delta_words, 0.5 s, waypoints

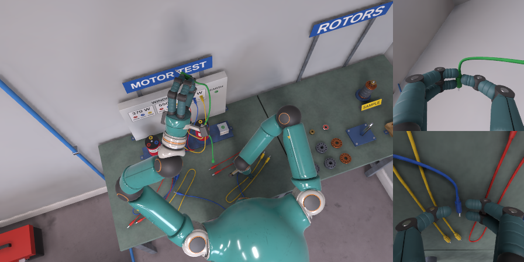R 160 1532 505, 12 97 20, -62 -9 78, 23, tips 0 -20 129, 12 19 130, -12 19 130. L -50 599 426, 26 -68 68, 26 73 63, 4, tips 0 12 130, 12 -7 130, -12 -10 131. Base. Camera 1548, -5 90 43, 100 5 0

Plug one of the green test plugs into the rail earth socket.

R right 42 up 139 away 58 tipnear 5 ccw 25 tipleft 2 open 1t500500500i500501500m500501500 L right 0 close 4t500477482i500517489m500520487
